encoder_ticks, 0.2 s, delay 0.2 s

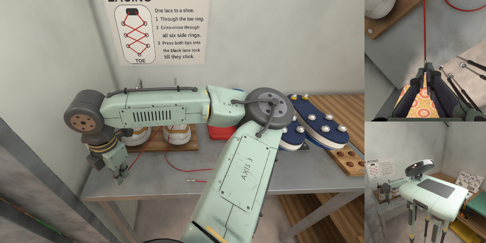R joints 56 104 -74 134 111 -92 -52, 541 79 69, 0 0 -100, -74 -67 0, 4. Torso joints 599. Base. Head -17 41. Camera 237 -25 516, 72 -22 -66, -29 -96 0
2686,3228,1209,3576,3310,1004,1460,4,599,0,0,2048,1853,2518

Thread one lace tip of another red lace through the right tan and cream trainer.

2617,3241,1193,3648,3309,1052,1571,0,600,0,0,2048,1854,2518
